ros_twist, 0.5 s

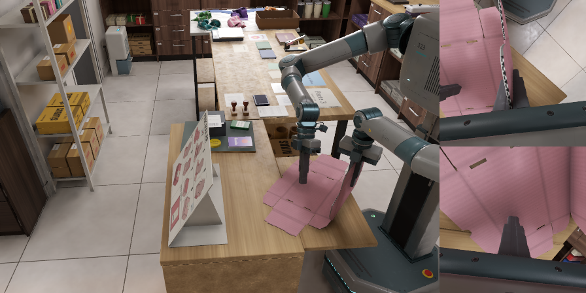R 577 -1 38, 16 37 -91, -4 93 37, 0. L 459 116 90, 0 -1 -100, -55 83 -1, 3. Base. Camera 1200 866 938, -26 -77 -58, -94 33 -1

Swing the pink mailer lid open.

right_twist: {linear: {x: 0.016, y: -0.014, z: 0.000}, angular: {x: -0.01, y: -0.05, z: -0.01}}
right_gripper: {position: 0.000}
left_twist: {linear: {x: 0.132, y: 0.046, z: 0.000}, angular: {x: 0.01, y: -0.01, z: -0.91}}
left_gripper: {position: 0.000}
cmd_vel: {linear: {x: 0.000, y: 0.000}, angular: {z: 0.000}}
